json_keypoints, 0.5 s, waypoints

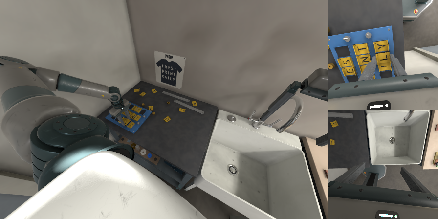R 504 -138 416, 0 0 -100, 0 -100 0, 128. L 308 575 41, 0 -1 -100, -99 -17 0, 48. Base. Head 39 48. Camera 116 52 706, 52 42 -75, 63 -78 0
{"right": {"points": [504.7, -137.9, 535.8, 504.5, -63.9, 415.8, 504.4, -211.9, 415.8]}, "left": {"points": [307.8, 575.7, 160.8, 274.6, 569.2, 40.8, 341.4, 580.8, 40.9]}, "base": [0.0, 0.0, 0.000], "head": [0.680, 0.840]}

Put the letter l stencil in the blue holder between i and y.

{"right": {"points": [504.5, -137.9, 535.8, 504.3, -63.9, 415.8, 504.2, -211.9, 415.8]}, "left": {"points": [307.9, 575.6, 149.7, 267.1, 567.7, 29.7, 348.8, 581.9, 29.6]}}
